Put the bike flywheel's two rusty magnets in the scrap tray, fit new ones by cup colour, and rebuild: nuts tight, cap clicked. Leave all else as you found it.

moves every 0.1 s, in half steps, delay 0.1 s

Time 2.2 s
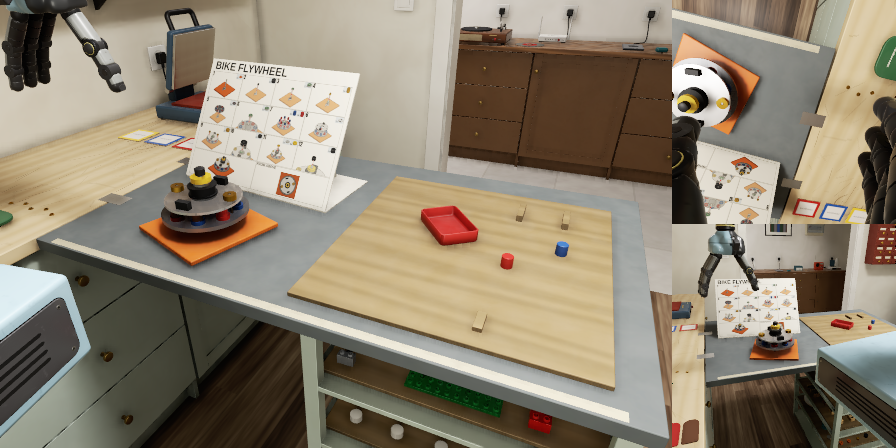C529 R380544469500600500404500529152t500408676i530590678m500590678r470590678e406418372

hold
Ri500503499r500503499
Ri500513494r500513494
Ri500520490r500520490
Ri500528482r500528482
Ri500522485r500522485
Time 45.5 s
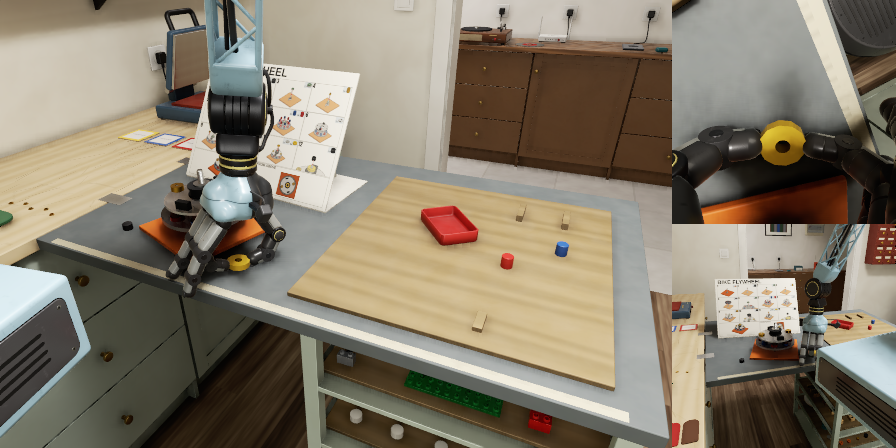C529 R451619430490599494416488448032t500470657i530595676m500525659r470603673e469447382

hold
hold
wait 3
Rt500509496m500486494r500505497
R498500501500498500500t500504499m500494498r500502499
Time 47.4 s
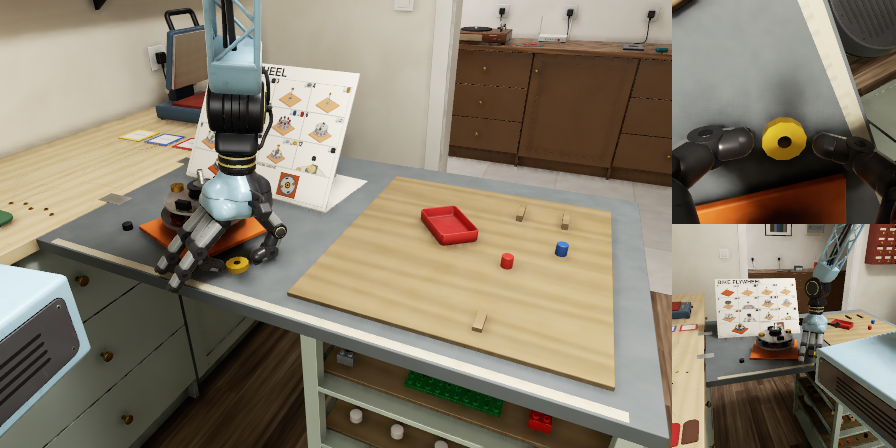C529 R451618430490599494416488447051t500461659i530620661m500535660r470621660e469447382

R499444498t500502499r500503498
R499450498t500504498
R500472500i500501499
R500490500
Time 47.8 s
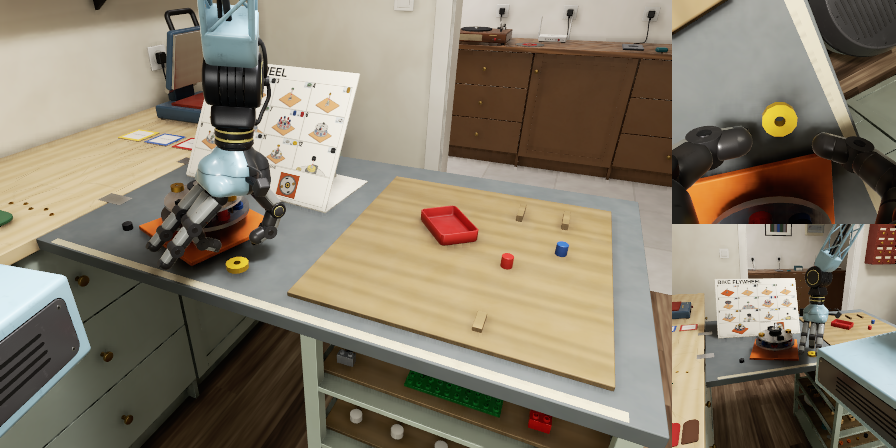C529 R451607430490599494416488447050t500461659i530624658m500535660r470625656e468440375

hold
hold
Rt500499502m500502502
Rt500490511m500514512
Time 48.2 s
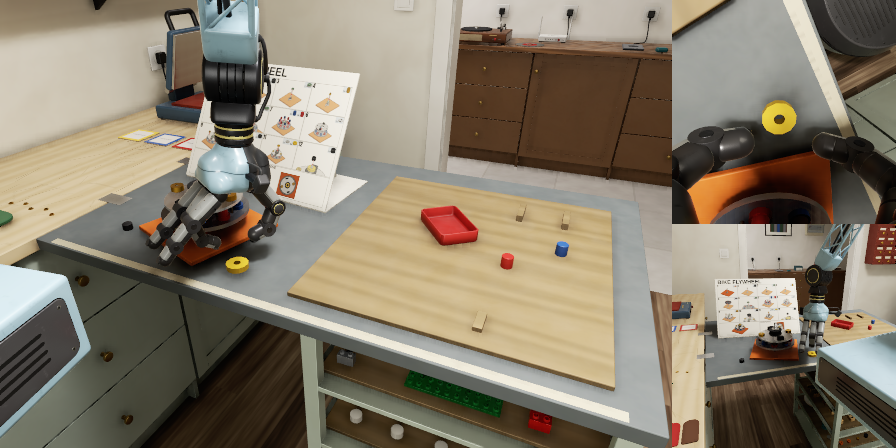C529 R451607430490599494416488447049t500463658i530624657m500535660r470625657e468439374

Rt500466520m500534519
Rt500455517m500542516
Rt500458508m500536507
Rm500523500
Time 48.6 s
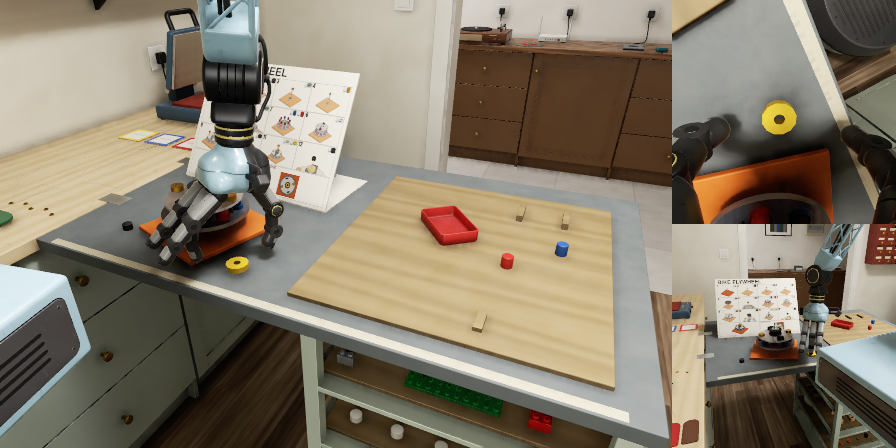C529 R451607430490599494416488447121t500428678i530624657m500573679r470625657e468440374

Rt500486497m500513498
Rm500506499
hold
R500496500t500502499m500496500
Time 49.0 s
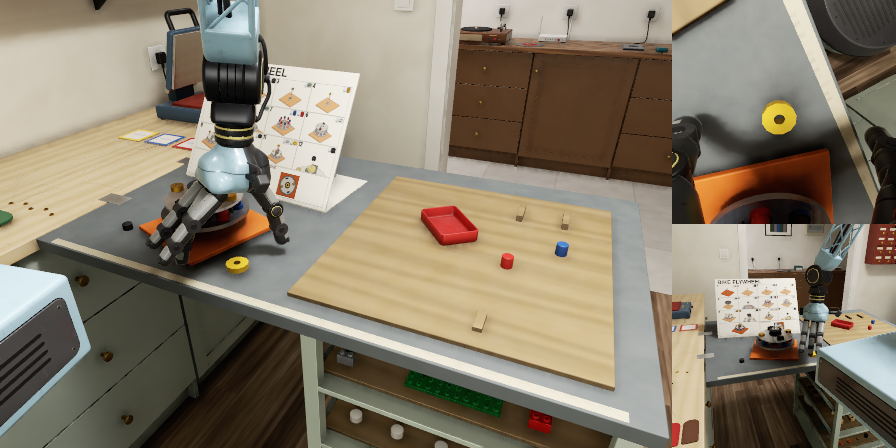C529 R451607430490599494416488447152t500409676i530624657m500590678r470625657e468440374

R500492500t500506500m500491500
R498486501t500509500m500489500
R498482504t500510500m500489500
R496480508t500510500m500490500
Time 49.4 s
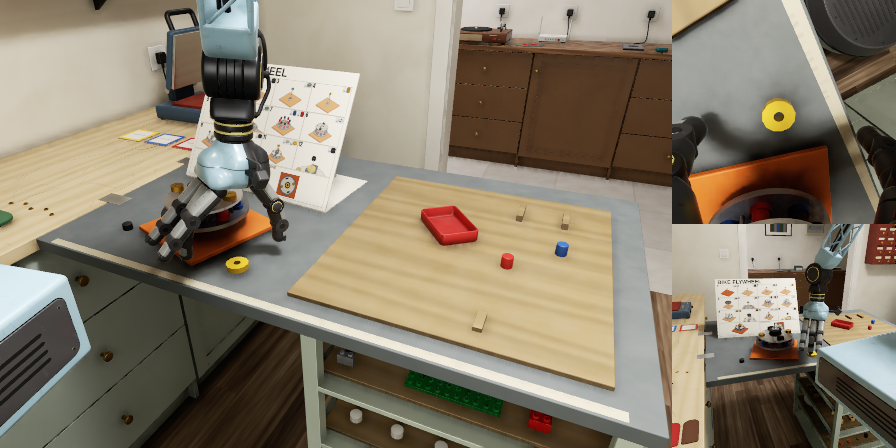C529 R451605431490599493416488447141t500416676i530624657m500580678r470625657e467439373

R492480512502500499500t500508500m500489500
R488480517502502499500t500507500m500489500
R485478523500504497500t500506500m500489500
R486480527500504497500t500507500m500489500
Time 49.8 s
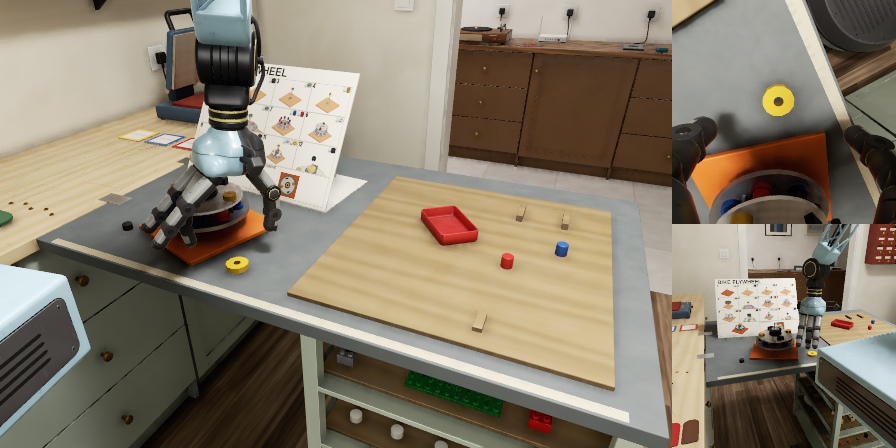C529 R449600434490599494416489448118t500425676i530624657m500567678r470625657e465436372

R485480528502504499500t500507500m500488500
R483480530502504499500t500508499m500488500
R483482530502504499500t500509499m500488500
R482482531503504497500t500509500m500490500
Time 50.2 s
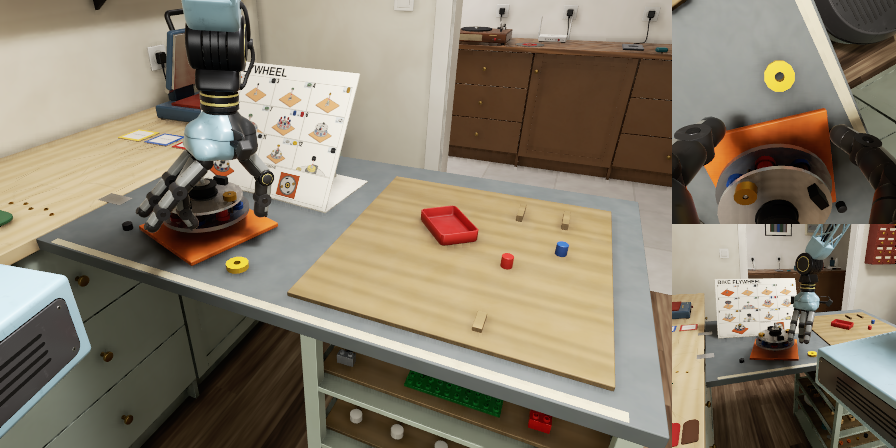C529 R446596440492600495414491450097t500433676i530624657m500553678r470625657e461435373

R483482530502504496500t500509500m500495500
R482480528500504497500t500510500m500496500
R483482530502504499500t500510500
R483482530502504499500t500510500
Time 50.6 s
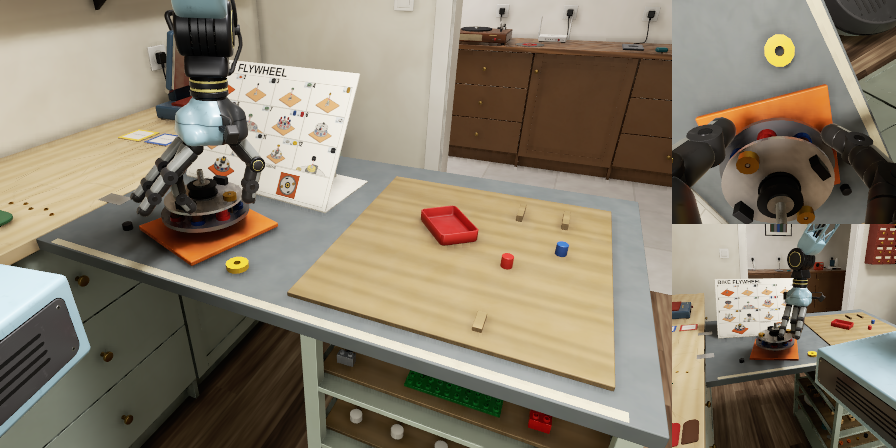C529 R442592446494600496412493453079t500443676i530624657m500546678r470625657e457433375

R482482528502504499500t500499500
R482482531500504497500t500503500i500498502m500492499r500499501
R483482530502504496500t500501500i500501500m500499500r500500499
R483482530t500505500m500501500
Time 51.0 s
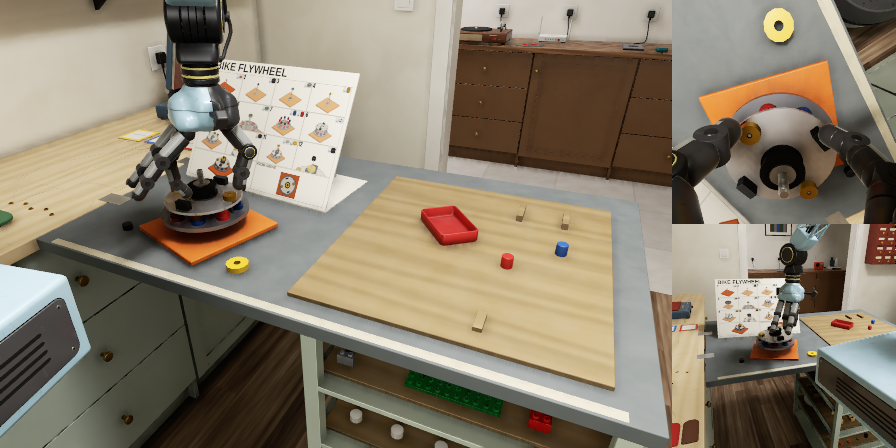C529 R438588453495600497410495456071t500448676i530624657m500542678r470624657e453433377

R483480530502504499500t500505500r500501499
R485482528502504499500r500505496
R483484527502504496500r500505496
R485484526r500503498
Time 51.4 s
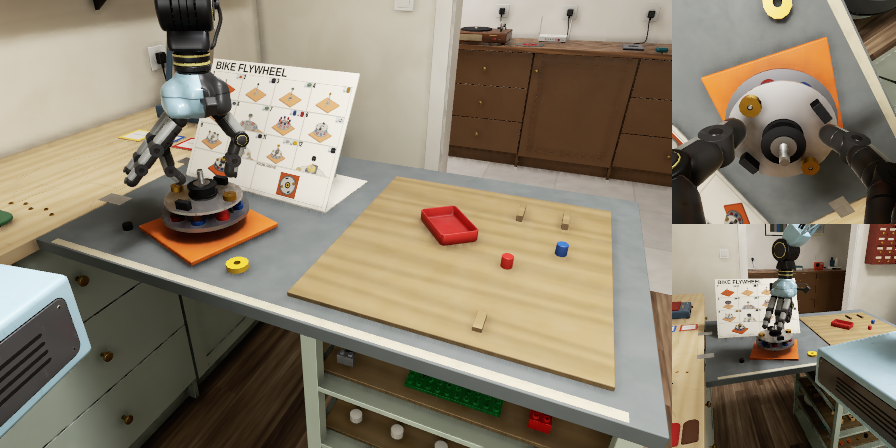C529 R435584459497600499409496458068t500452676i530625656m500544678r470624658e450433379

R485484523502502499500
R490488519502504499500
R491490518
R492492515
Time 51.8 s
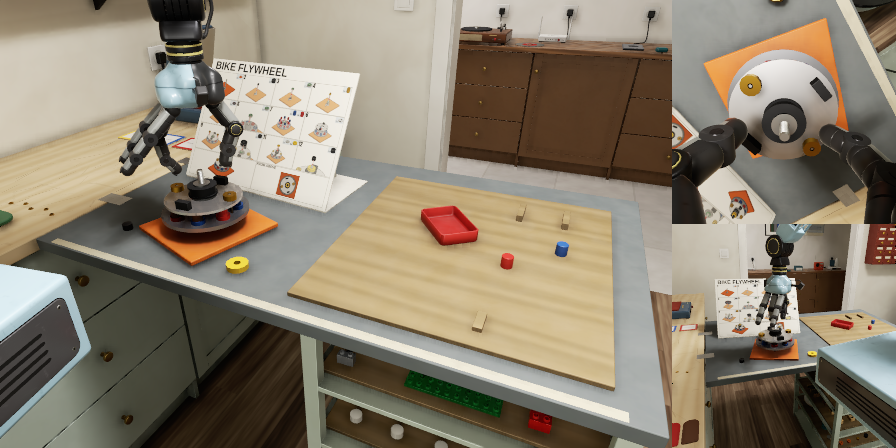C529 R432581464498600499408498461068t500453676i530625656m500544678r470624657e447432381

R493492511
R495494507500502500500
hold
hold
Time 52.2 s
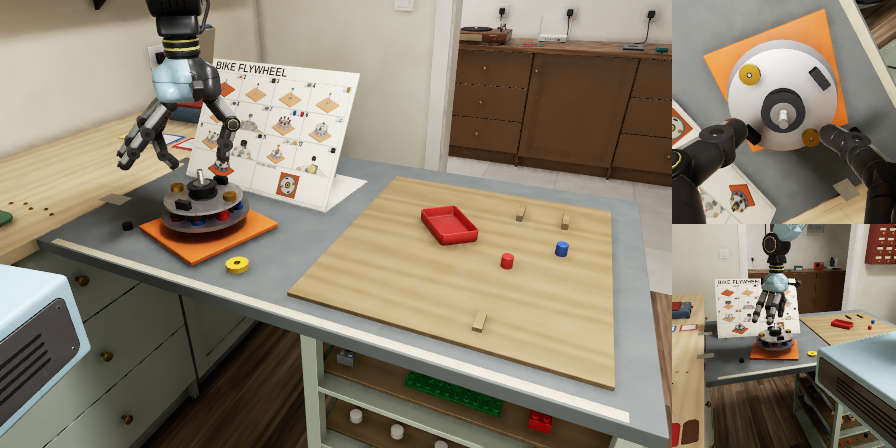C529 R431580466498600500408498461068t500453676i530625656m500544678r470625657e446432382

hold
hold
R500518500
R500538500
R499550498
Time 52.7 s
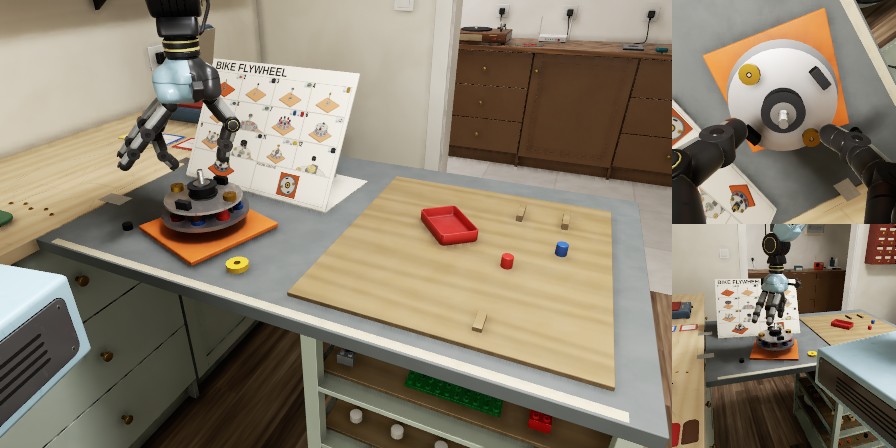C529 R431581466498600500408498461068t500453676i530625656m500544678r470625657e446433383

R497548500
R499542498
R500538500502500499500
R500522500
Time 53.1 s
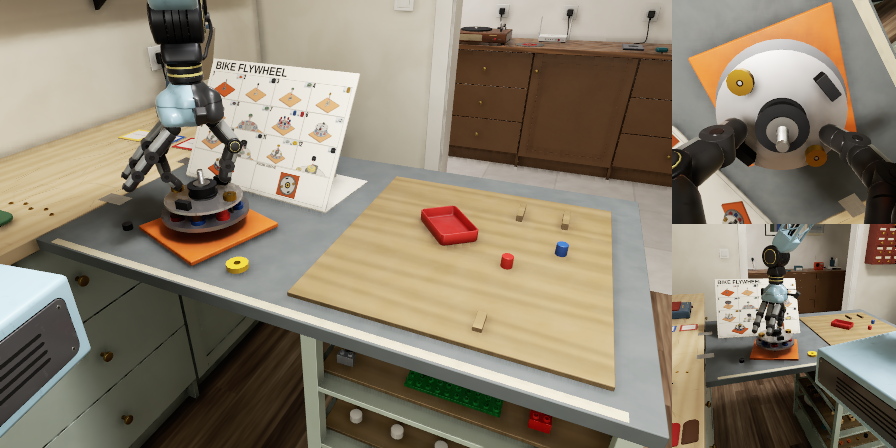C529 R430591466498600499408498461068t500453676i530625657m500544678r470625657e447438388

R500506500
hold
hold
Rt500502500m500498500
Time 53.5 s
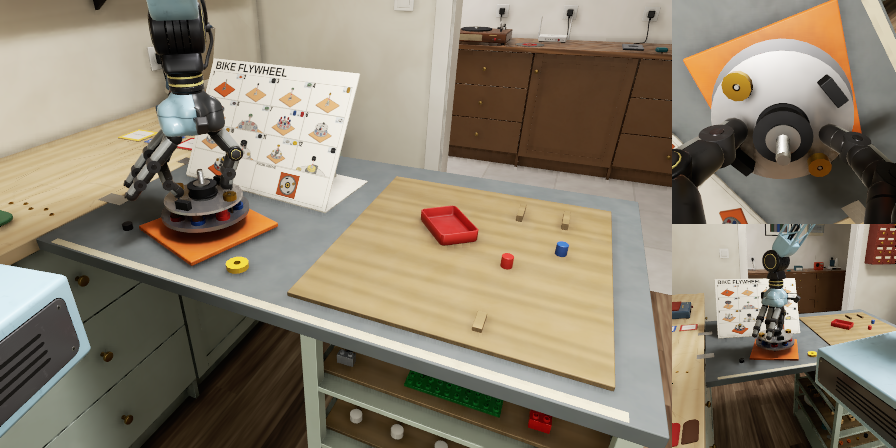C529 R431594466499600500408499461068t500453676i530625657m500544678r470625657e446439390

Rt500505500m500495500
R500500500500498500500t500509500m500491500
Rt500511500m500489500
Rt500512500m500488500
Rt500503499i500499501m500497499
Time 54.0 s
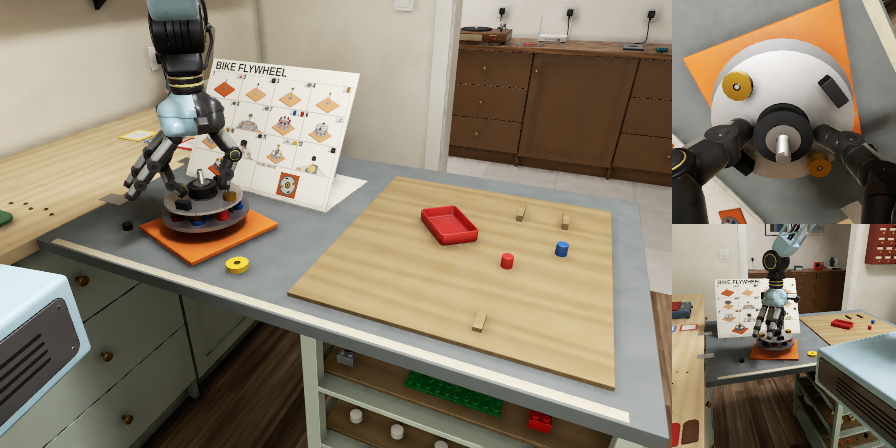C529 R431594466499600500408499461054t500460676i530625657m500537678r470625657e447439390

Rt500506498i500496503m500490497r500496504
R499500498500498500500t500512496i500493506m500482494r500493506
Rt500515496i500493506m500477493r500493506
R500498500i500492506m500479494r500492506
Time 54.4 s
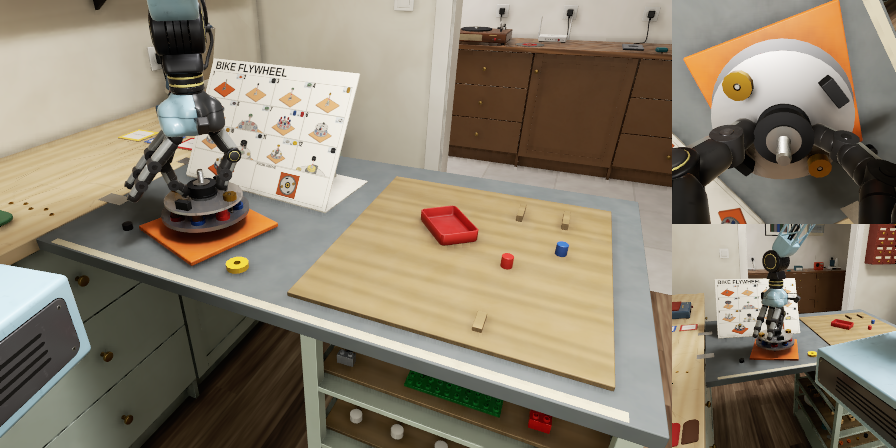C529 R431594466499600500408499460046t500463676i530621660m500532677r470622659e447439390

R500498500t500516496i500492506m500478494r500492506
Ri500492506r500492506
R500498500i500492505r500492505
R500488500i500492505r500492505
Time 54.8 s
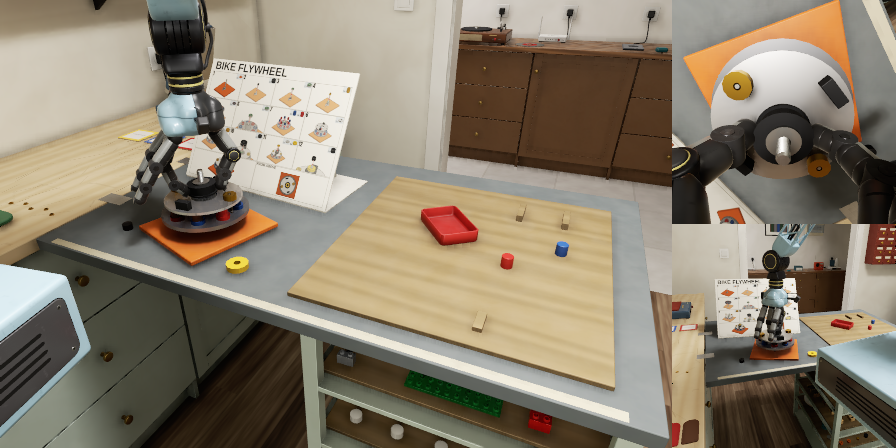C529 R431594466499600500408499460044t500464675i530613667m500532677r470613667e447439390

R500476500i500492505r500492505
R500464500i500492505r500492505
R500454500
R500450500
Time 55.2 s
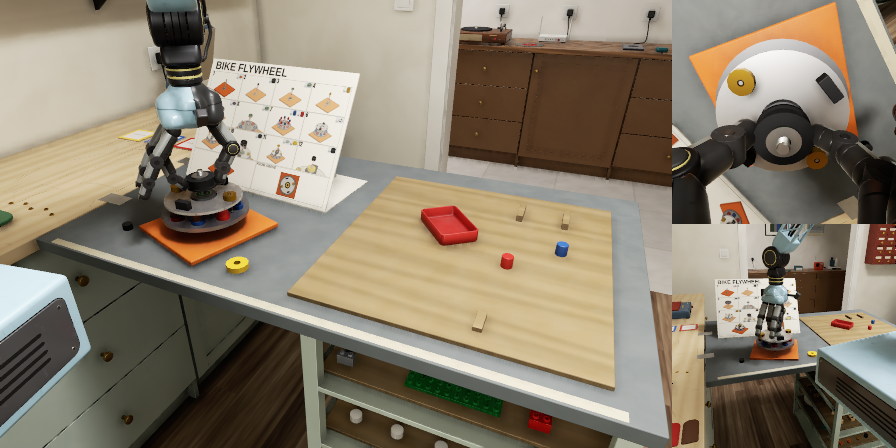C529 R431590466499600500408499460044t500465675i530603673m500532677r470603673e446437387

R503448497
R519444495498498501500
R541446489498494501500
R576484481500488500500
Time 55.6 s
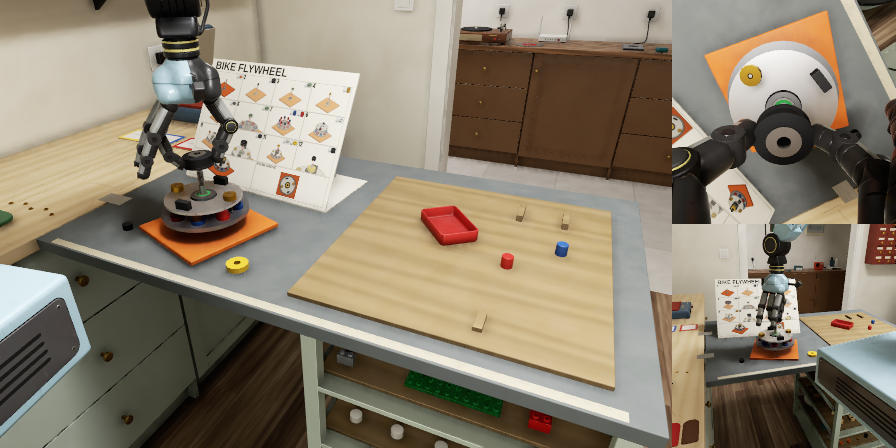C529 R432578466499600500409499459044t500465675i530600675m500532677r470600675e446432380

R599530475500484500500
R610558473498484501500
R609562474500484500500
R605564472502484499500
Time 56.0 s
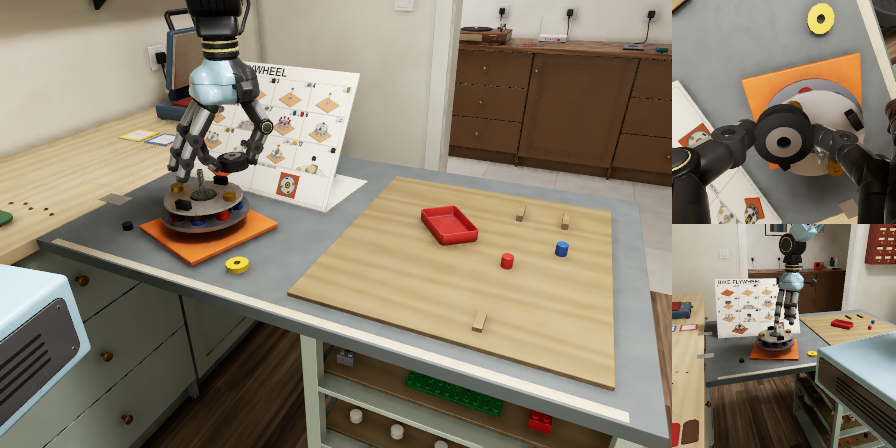C529 R451582461499600499414498450044t500465675i530599675m500532677r470600675e456434376

R602568472502484499500
R589580475500486500500
R570590481500488500500
R538584489
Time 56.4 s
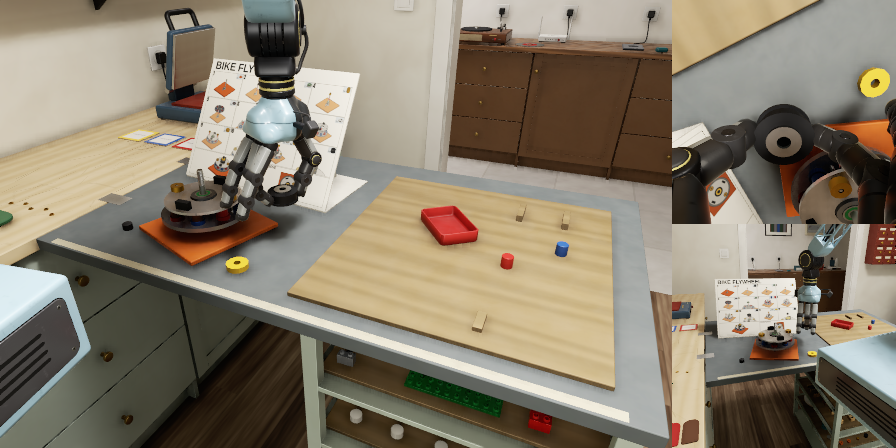C529 R473597455498600499420498440044t500465675i530599675m500532677r470600675e471443376

R513566497
R498536501
hold
hold
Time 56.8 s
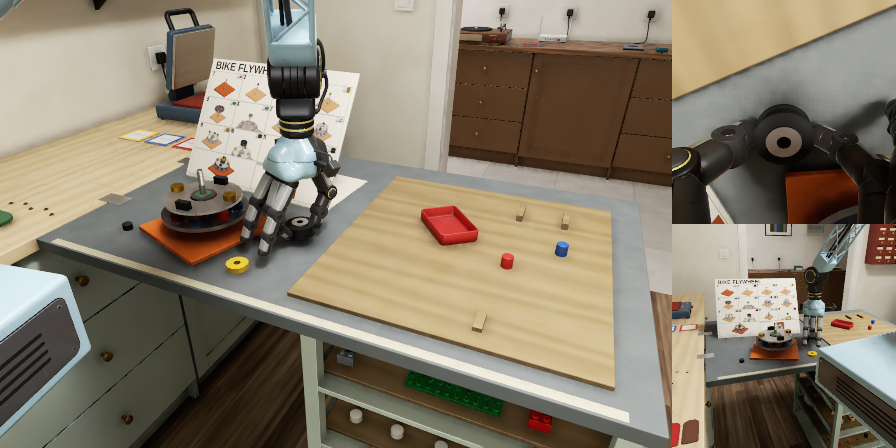C529 R478611454498600499422498438044t500465675i530599675m500532677r470600675e477452381

hold
hold
R500500500
R500502500
R500506500
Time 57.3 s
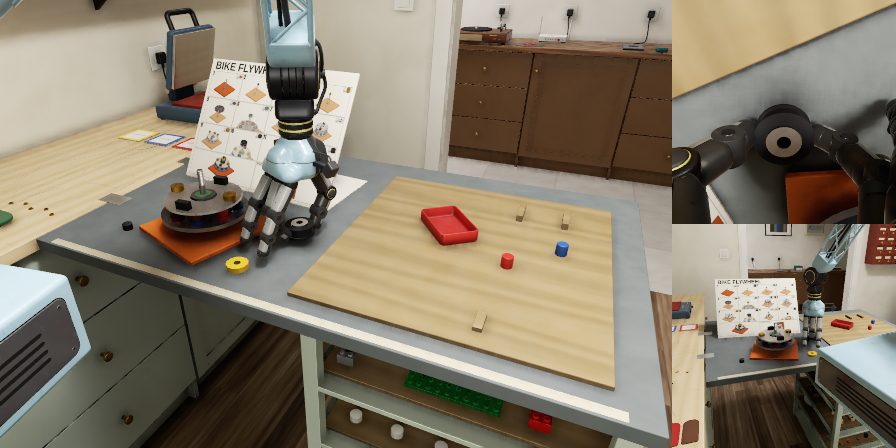C529 R478611454499600499422499438044t500465675i530599675m500532677r470600675e476452381

R500508500
R500508500
R500508500
R500508500
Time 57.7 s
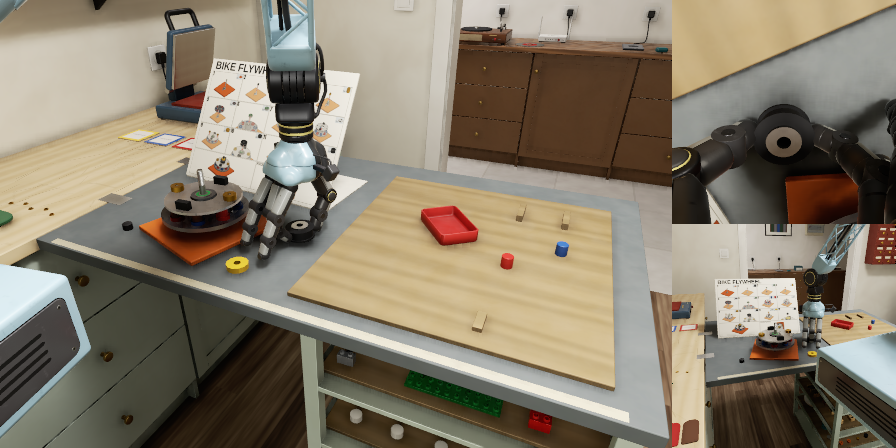C529 R478613454499600499422499438044t500465675i530599675m500532677r470600675e476453382

R500508500
R499508498
R499508498
R500500500
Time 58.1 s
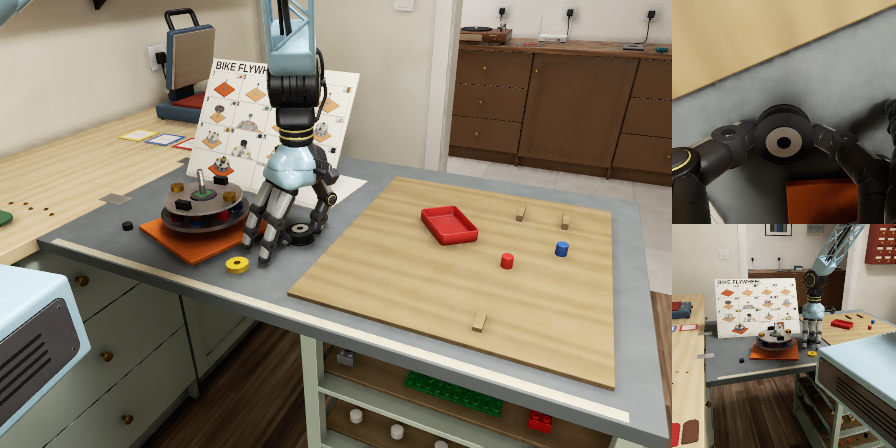C529 R478615454499600500422499438044t500465675i530599675m500532677r470600675e477454383

hold
hold
hold
R499500498
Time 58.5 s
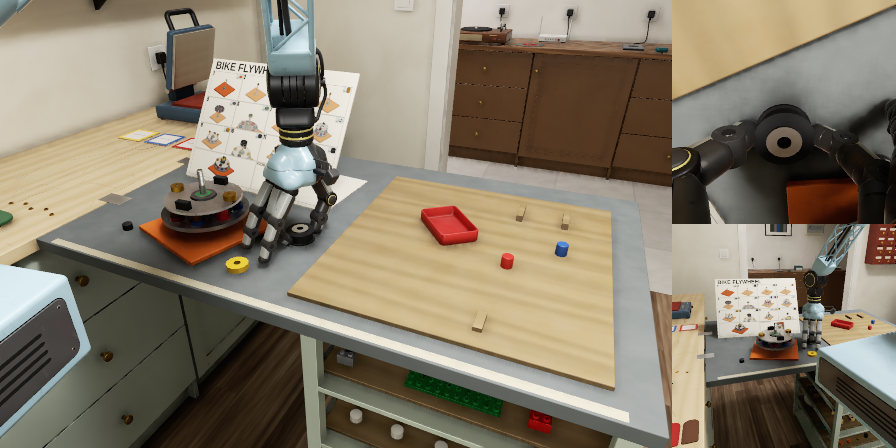C529 R478615454499600499422499438044t500465675i530599675m500532677r470600675e476454383

hold
Rt500511498m500482495
Rt500504500m500494499
R500500500500498500500t500499500m500500501
R500500500m500501500
Rt500499500
Rt500499500m500500499
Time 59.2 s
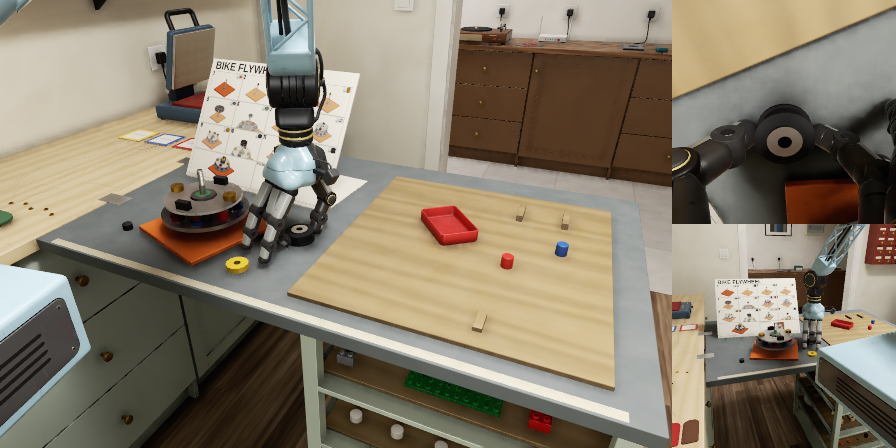C529 R478615454499600500422499437047t500464675i530599675m500534678r470600675e476454383

Rt500497500m500502500
Rt500492500i500508495m500507500r500508495
Rt500487500i500514491m500511500r500514491
Rt500487500i500519487m500509500r500515490
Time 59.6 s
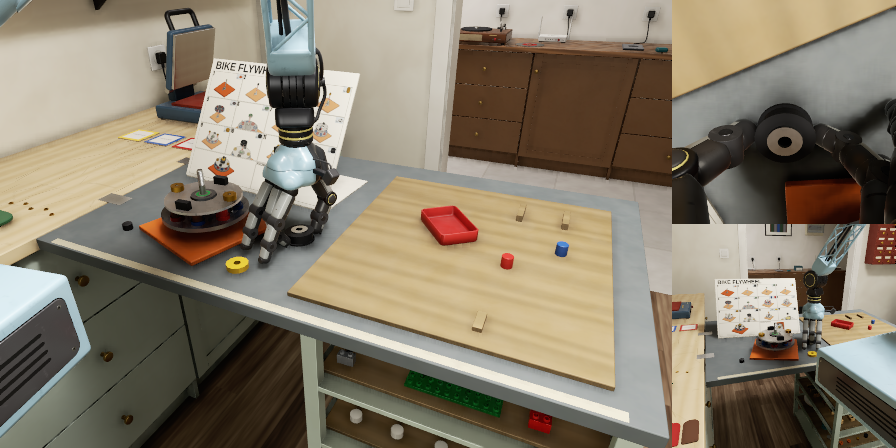C529 R478615454499600499422499437052t500461675i530600674m500537678r470601674e476454383

Rt500493500i500515489m500504500r500515489
R500494500t500499500i500512491r500512490
R500480500i500508494r500509493
R500466500t500502500r500506495
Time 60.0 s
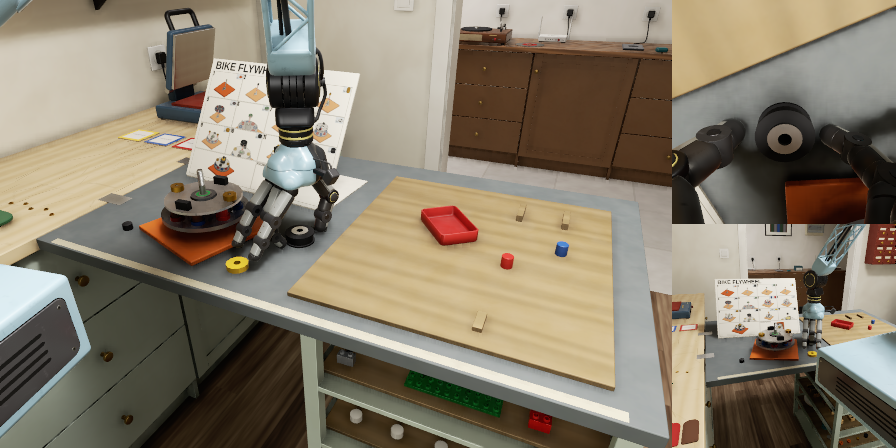C529 R478614454499600499422499437071t500451675i530620661m500545678r470619662e476454383

R500462500
R500470500i500501499
R500484500i500502498
R500494500
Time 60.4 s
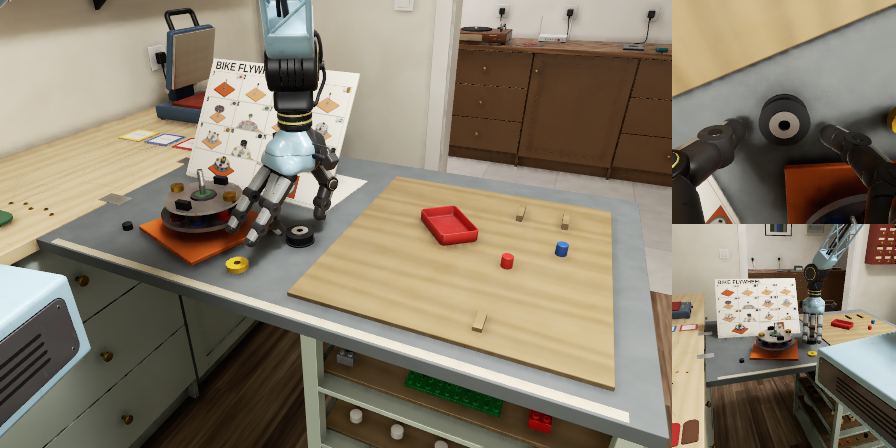C529 R478607454499600500422499437069t500452675i530623659m500545678r470624657e475450379

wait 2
Rt500500501m500501500
Rt500491503i500503497m500509502
Rt500475505m500525504
Rt500465503m500536502
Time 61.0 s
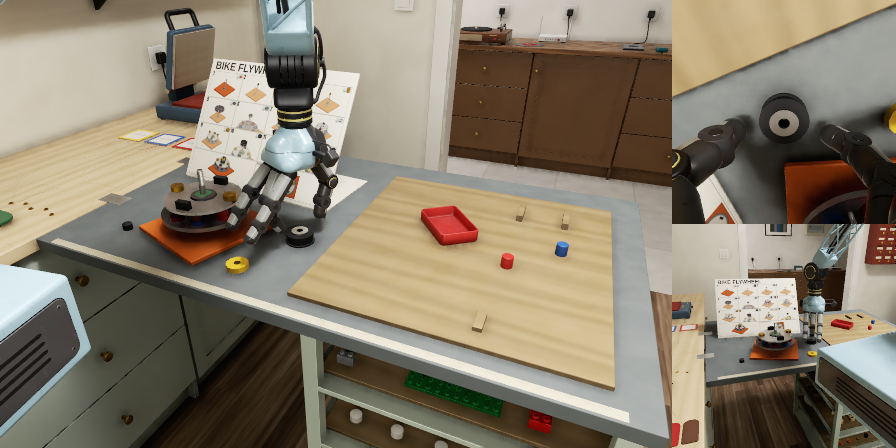C529 R478607454499600499422499437072t500451676i530623659m500546678r470624657e475449379

Rt500464498m500536498
Rt500475496m500524496
hold
Rt500493498
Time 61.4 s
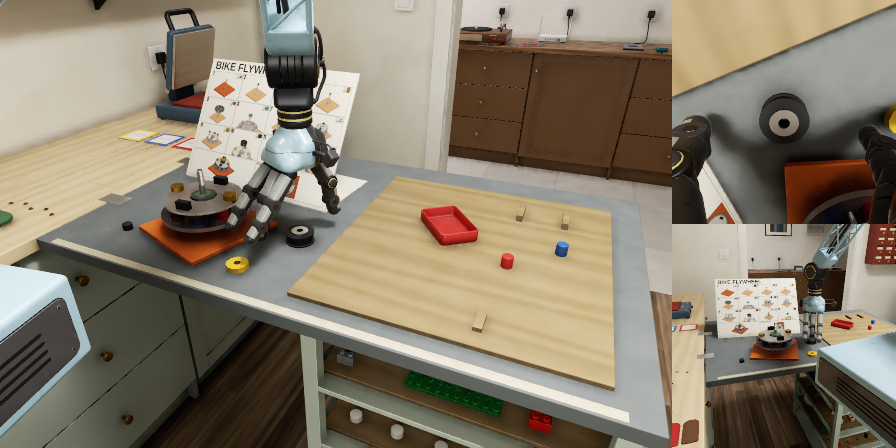C529 R478607454499600499422499437149t500414678i530622659m500587679r470624657e475449379

hold
R500498500t500501499i500502498m500498500
R500492500t500506500m500494500
R498486501t500509500m500491500
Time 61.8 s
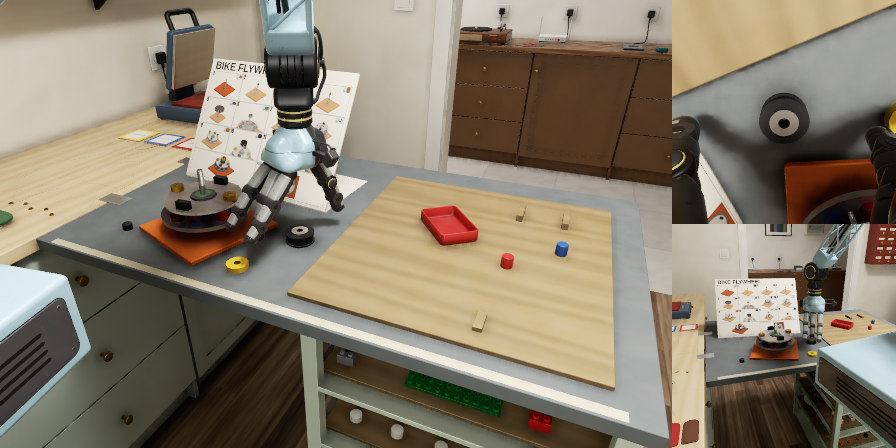C529 R478606454499600499422499437152t500408676i530622659m500590678r470624657e475449379

R496482501t500510499m500490499
R491480502500502500500t500510499m500490499
R484478503t500508499m500490499
R477478506500504500500t500507500m500489500
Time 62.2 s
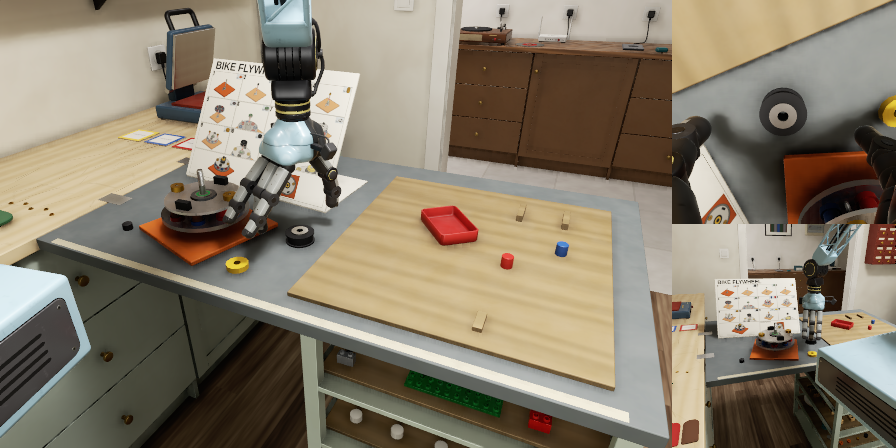C529 R477603454499600500422499437135t500420676i530621660m500578678r470624657e474447377

R472478507t500506500m500489500
R468478508498504501500t500506500m500489501
R468476508498506501500t500507499m500489500
R466476510500506500500t500508499m500488500
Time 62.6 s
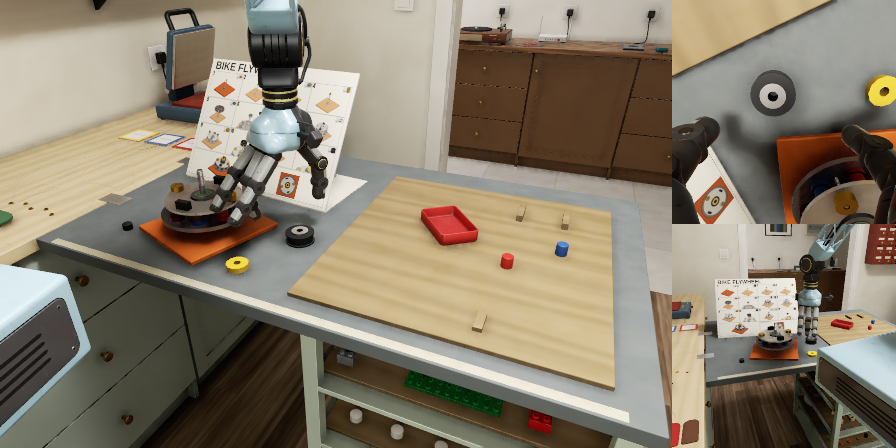C529 R471598456499600499420499440114t500427676i530621660m500565678r470625657e470444377

R465478511500506500500t500508500m500488500
R464480510498506501500t500508500m500488500
R466480510498504501500t500509500m500489495
R466478510498504501500t500509500m500488489
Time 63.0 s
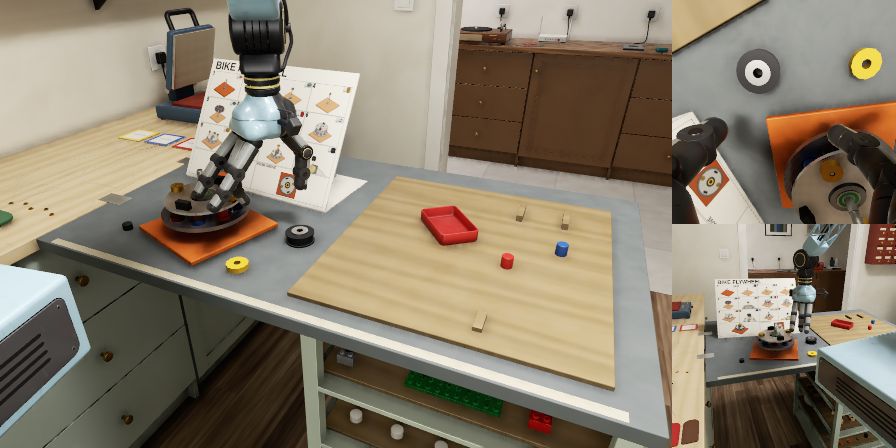C529 R464593458498600499417498444092t500435676i530621660m500551678r470625657e465441378

R464478510498506501500t500510500m500489485
R465480511500506500500t500510500m500490487
R466480510500504500500t500509499m500490492
R465478508498504501500t500510494m500496497
